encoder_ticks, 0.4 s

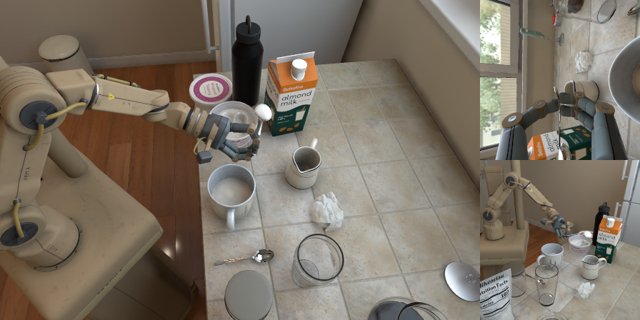R joints -80 30 105 -116 61 -76, 304 397 174, 85 39 -34, -22 -33 -92, 0, tips 0 -7 108, 10 4 109, -10 5 109. Torso joints 458. Camera 488 89 680, -33 44 -84, 79 61 1
1133,2388,3244,731,2739,1179,0,0,-7,108,10,4,109,-10,5,109,458

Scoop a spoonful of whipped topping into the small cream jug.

1320,2453,3096,687,2551,1118,0,0,9,92,10,-8,102,-10,-9,100,458
